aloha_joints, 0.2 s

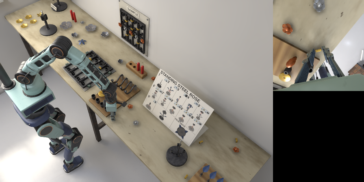R joints 49 43 -9 99 9 39 -21, 318 -424 32, 0 0 -100, -67 -75 0, 33. Torso joints 399. Base. Camera -162 -1185 1468, 40 45 -80, 74 -67 0
[0.862, 0.753, -0.151, 1.723, 0.164, 0.683, -0.372, 0.24, 0.399, 0.000, 0.000, 0.000]

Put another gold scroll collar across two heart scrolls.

[0.862, 0.755, -0.150, 1.725, 0.164, 0.680, -0.373, 0.24, 0.399, 0.000, 0.000, 0.000]
